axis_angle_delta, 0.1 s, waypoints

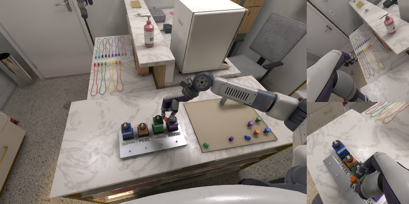R 437 -141 171, -55 39 -74, 78 54 -31, 5, tips 15 31 124, 16 58 126, 6 45 62, -10 43 56, -22 42 51. L 620 81 560, 0 0 -100, -100 0 0, 96, tips 15 12 123, 21 -106 124, 4 -106 125, -13 -107 122, -28 -104 102. Base. Camera 125 -16 688, 62 -13 -77, -20 -98 0

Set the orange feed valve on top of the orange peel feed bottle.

right position: 0.6 2.9 1.0; rotation: 0.77 0.09 0.63 10.1; gripper: 0.0; thumb: 0.2 1.6 -0.5; index: 0.2 -1.5 -0.6; middle: 0.0 0.0 0.0; ring: 0.0 -0.1 0.0; little: 0.0 0.0 0.0
left position: 0.0 -0.1 0.0
base: 0.0 -0.1 0.0
